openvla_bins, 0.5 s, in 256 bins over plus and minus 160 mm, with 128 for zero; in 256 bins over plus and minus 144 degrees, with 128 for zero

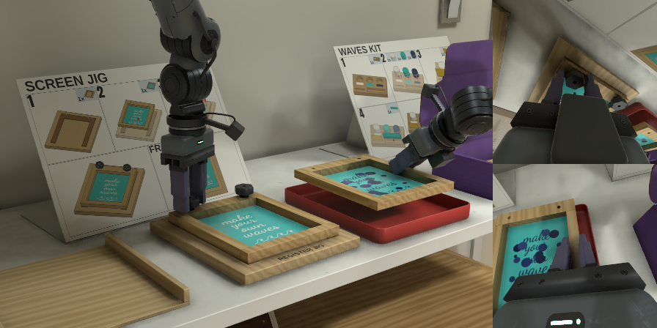R 303 1 1345, -42 44 79, 83 -16 53, 19. L -99 63 1211, 1 96 27, 50 -24 83, 41. Base. Camera 450, -1 -96 -27

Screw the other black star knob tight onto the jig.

128 128 128 128 128 128 1 128 128 128 128 85 116 111 128 128 128
